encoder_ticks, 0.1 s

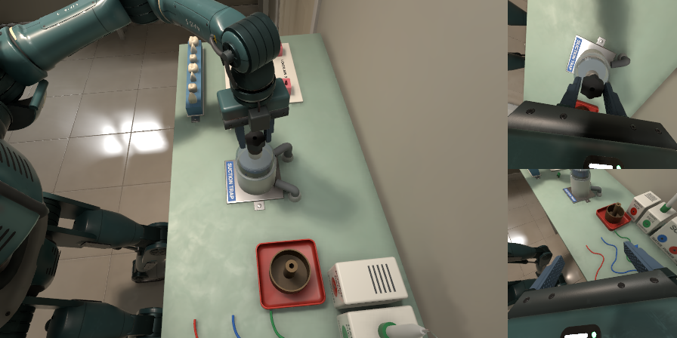R joints -11 43 42 144 -83 90 -39, 315 -258 161, 49 63 -60, 87 -41 28, 110. L joints 101 28 -89 83 -82 98 155, 512 127 165, 0 1 -100, 99 17 0, 41. Torso joints 363. Base. Camera 490 -208 609, 3 51 -86, 100 -9 -2
1921,2541,2529,3682,1101,3072,1608,110,3192,2371,1041,2995,1116,3163,3816,41,363,0,0,2048

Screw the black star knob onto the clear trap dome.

1921,2541,2529,3682,1101,3072,1608,110,3186,2373,1038,2999,1112,3156,3816,31,363,0,0,2048
